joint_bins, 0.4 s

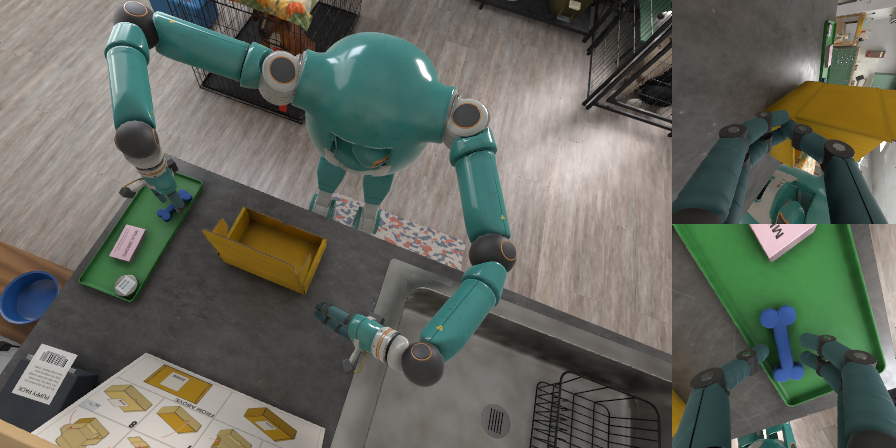R joints 96 111 -67 118 -77 83 -30, 419 -421 28, 8 -4 -100, -47 -88 0, 34, tips 0 -26 145, 12 25 146, -12 25 146. L joints 100 45 -49 59 -51 85 -71, 589 17 87, -26 -80 -53, -17 -51 85, 0, tips 0 5 144, 12 -3 146, -12 -3 146. Torso joints 391. Base. Camera 709 18 829, -40 -3 -92, -25 97 8

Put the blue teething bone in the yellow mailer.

125 127 126 129 125 123 128 69 128 129 128 128 126 128 128 127 128 128 128 128 127 128 128 128 0 128 128 128 128 128 128 128 128 128 128 128 128 128
